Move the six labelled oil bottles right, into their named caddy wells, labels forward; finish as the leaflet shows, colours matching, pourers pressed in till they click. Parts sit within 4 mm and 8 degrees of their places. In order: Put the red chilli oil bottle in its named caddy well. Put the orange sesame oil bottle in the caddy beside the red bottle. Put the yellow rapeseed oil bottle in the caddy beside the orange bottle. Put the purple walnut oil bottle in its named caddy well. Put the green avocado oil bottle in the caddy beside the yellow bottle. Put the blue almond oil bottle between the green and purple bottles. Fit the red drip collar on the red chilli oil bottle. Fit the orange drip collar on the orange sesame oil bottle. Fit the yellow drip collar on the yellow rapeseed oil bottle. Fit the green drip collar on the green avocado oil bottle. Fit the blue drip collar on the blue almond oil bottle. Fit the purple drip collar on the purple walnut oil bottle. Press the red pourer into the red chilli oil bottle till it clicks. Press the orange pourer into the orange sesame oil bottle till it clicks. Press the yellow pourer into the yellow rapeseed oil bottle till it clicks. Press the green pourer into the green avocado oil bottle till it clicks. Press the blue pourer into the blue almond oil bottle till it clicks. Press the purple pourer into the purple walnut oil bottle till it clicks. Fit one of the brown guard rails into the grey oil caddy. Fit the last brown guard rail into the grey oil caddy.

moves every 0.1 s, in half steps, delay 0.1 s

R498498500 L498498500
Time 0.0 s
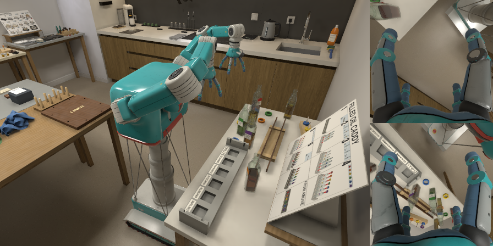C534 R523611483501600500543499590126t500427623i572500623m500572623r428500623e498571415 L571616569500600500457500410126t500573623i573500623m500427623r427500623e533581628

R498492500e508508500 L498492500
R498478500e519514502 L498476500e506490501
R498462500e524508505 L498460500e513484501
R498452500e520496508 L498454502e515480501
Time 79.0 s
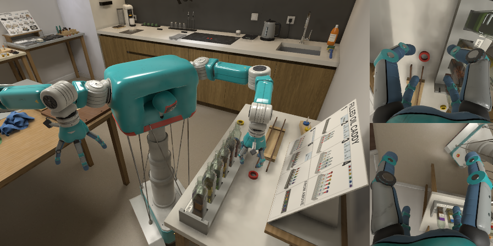C534 R413618385501600500587499550126t500427623i572500623m500572623r428500623e347579412 L567656413500600500405500469072t500542623i542500623m500457623r458500623e584597483

L539592545500556500500
L538588544501542502500
L534578539501526502500
L524556529500512500500
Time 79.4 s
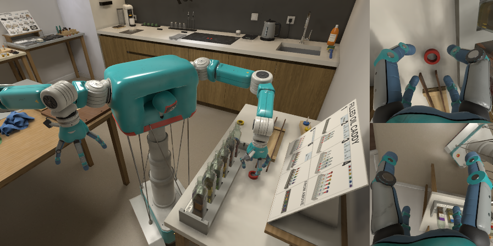C534 R413618385501600500587499550126t500427623i572500623m500572623r428500623e347579412 L575676422500600500400500501072t500542623i542500623m500457623r458500623e589606491

L515532519
L508512509499502498500
hold
L498498501500500500500
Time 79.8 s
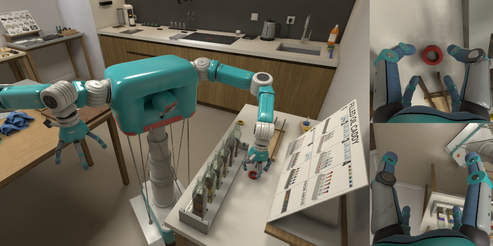C534 R413618385501600500587499550126t500427623i572500623m500572623r428500623e347579412 L578680424501600500400501503072t500542623i542500623m500457623r458500623e591608493

hold
L498498501t500496500i496500500m500504500r504500500
L497504503t500495500i495500500m500505500r505500500
L498514504t500495500i495500500r505500500
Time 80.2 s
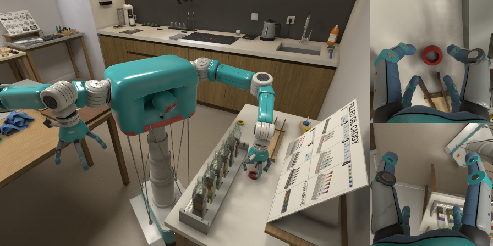C534 R413618385501600500587499550126t500427623i572500623m500572623r428500623e347579412 L577681424500600500400500503067t500540623i540500623m500460623r460500623e591608493

L498530504t500495500i495500500m500505500r505500500
L500540503t500495500i495500500m500505500r505500500
L498534501t500495500i495500500m500505500r505500500
L498520501t500495500i495500500m500505500r505500500
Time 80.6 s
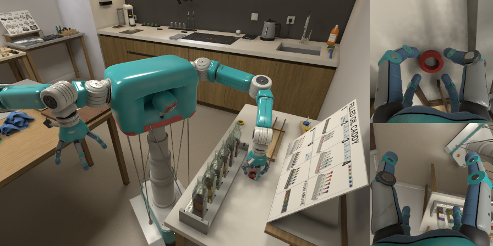C534 R413618385501600500587499550126t500427623i572500623m500572623r428500623e347579412 L577688424500600500400500503056t500534623i535500623m500465623r465500623e590612492

L498510501t500495500i495500500m500505500r505500500
Lt500495500i495500500m500505500r505500500
Lt500495500i495500500m500505500r505500500
Lt500495500i495500500m500505500r505500500
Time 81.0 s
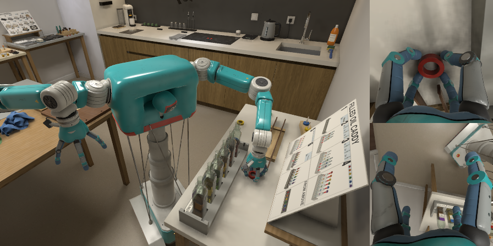C534 R413618385501600500587499550126t500427623i572500623m500572623r428500623e347579412 L577690424500600500400500503044t500528623i529500623m500470623r471500623e589613492

Lt500495500i495500500m500505500r505500500
Lt500495500i495500500m500505500r505500500
Lt500499500i495500500m500501500r503500500
Lt500497499i496500499m500504499r504500499
L501494502t500493497i491500496m500510496r510500496
L501484502t500489495i486500493m500516493r516500493
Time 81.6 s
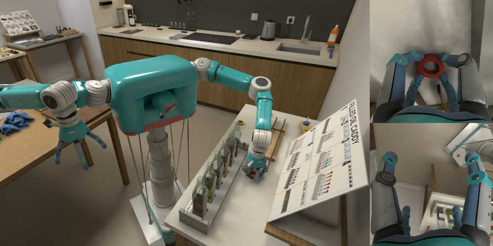C534 R413618385501600500587499550126t500427623i572500623m500572623r428500623e347579412 L577690424500600500400500503038t500524624i525500624m500473624r474500624e590613492

L498468501t500489495i485500493m500516493r516500493
L497442503500506500500m500515494
L498416504500516500500i486500495
L497398505500532500500
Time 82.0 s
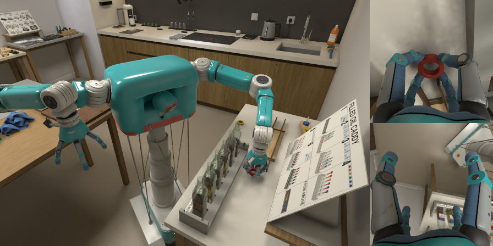C534 R413618385501600500587499550126t500427623i572500623m500572623r428500623e347579412 L577681425500600500400500506036t500523623i524500623m500474623r475500623e591607494

L494392508500548500500e509438514
L492392512500558500500
L490394516500562500500
L485398525500564500500
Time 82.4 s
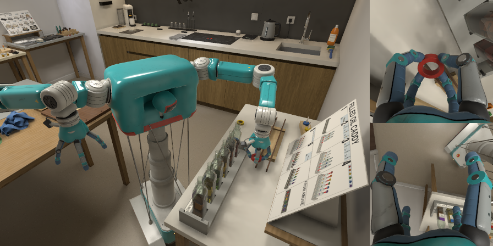C534 R413618385501600500587499550126t500427623i572500623m500572623r428500623e347579412 L576658426501600499409501542036t500523623i524500623m500474623r475500623e593595497

L478402533500564500500
L471408544503564500500
L467418555503562500500
L463436569500560500500
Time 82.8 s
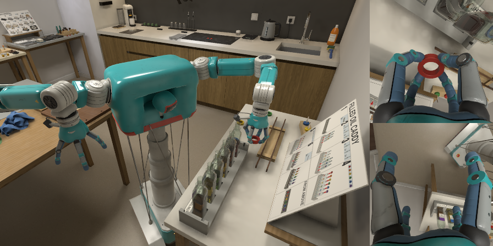C534 R413618385501600500587499550126t500427623i572500623m500572623r428500623e347579412 L571638434500600500439500579036t500523623i524500623m500474623r475500623e594586504

L461456578500554500500
L460486581500540500500
L464508576501526502500
L474518557501514502500e505498535
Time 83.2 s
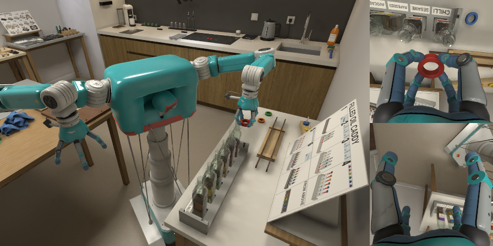C534 R413618385501600500587499550126t500427623i572500623m500572623r428500623e347579412 L562632450501600499470501595036t500523623i524500623m500474623r475500623e597583516

L484514534
L491506515
hold
hold
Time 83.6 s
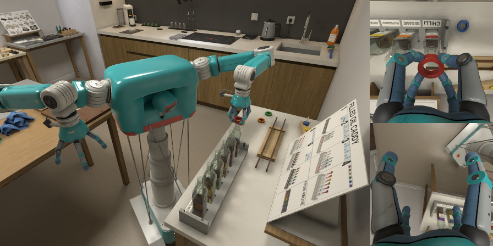C534 R413618385501600500587499550126t500427623i572500623m500572623r428500623e347579412 L559634457500600499474501597036t500523623i524500623m500474623r475500623e598583519

L503500503
L501504504
L501508504
L501512502
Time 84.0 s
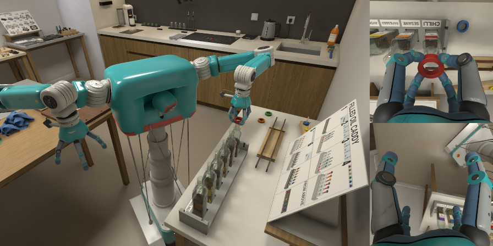C534 R413618385501600500587499550126t500427623i572500623m500572623r428500623e347579412 L560635457500600499474501597036t500523623i524500623m500474623r475500623e598583519

L500518500
L498522501
L498524501
L498526501
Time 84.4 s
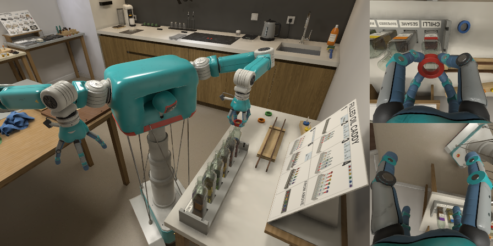C534 R413618385501600500587499550126t500427623i572500623m500572623r428500623e347579412 L560640457500600499474501597036t500523623i524500623m500474623r475500623e598586519

L500520500
L498514501
hold
hold
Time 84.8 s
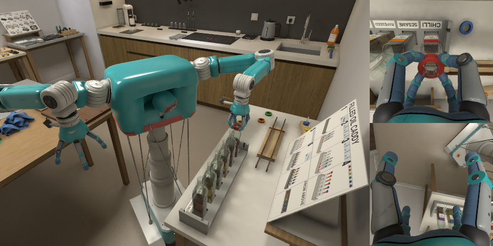C534 R413618385501600500587499550126t500427623i572500623m500572623r428500623e347579412 L560644457500600499474501597036t500523623i524500623m500474623r475500623e599587519

hold
L501498502t500492497i489500496m500511496r511500496
L500496503t500497499i496500499m500504499r504500499
L498494501t500501500i501500500m500499500r499500500
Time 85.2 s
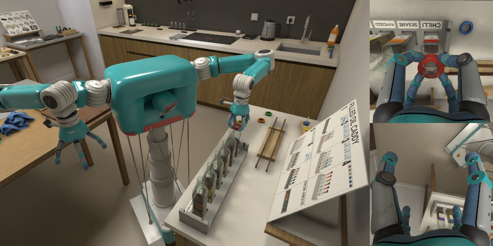C534 R413618385501600500587499550126t500427623i572500623m500572623r428500623e347579412 L560644457500600499474501597036t500523623i524500623m500474623r475500623e599587519

L498490501t500502500i502500500m500498500r498500500
L500480500t500503500i503500500m500497500r497500500
L501466502t500504500i504500500m500496500r496500500
L501442504t500513500i512500500m500488500r489500500
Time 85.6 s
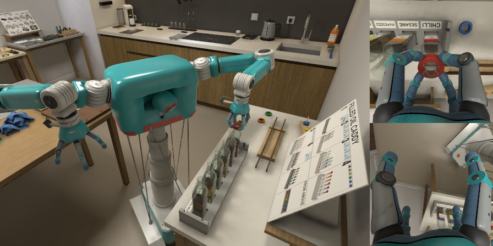C534 R413618385501600500587499550126t500427623i572500623m500572623r428500623e347579412 L560641457500600499474501597042t500526623i527500623m500471623r472500623e598586519

L506420511t500516500i515500500m500486500r486500500
L521418532500496500500m500489500r488500500e494460543
L539430554500490500500
L557456580500482500500
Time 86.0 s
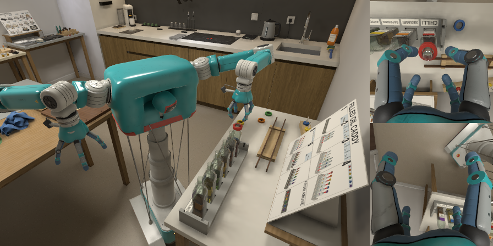C534 R413618385501600500587499550126t500427623i572500623m500572623r428500623e347579412 L563626461500600499472501596069t500541623i540500623m500459623r460500623e597578528

L570484595500476500500
L571514600500468500500
L567538595500462500500
L565556589503462500500
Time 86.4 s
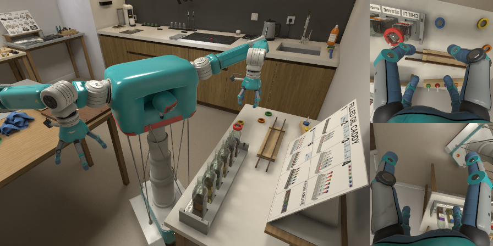C534 R413618385501600500587499550126t500427623i572500623m500572623r428500623e347579412 L578625481500600498453502588072t500543623i542500623m500458623r458500623e593577556

L564566585503462500500
L561570582500460500500
L559574578500460500500
L558576577500460500500
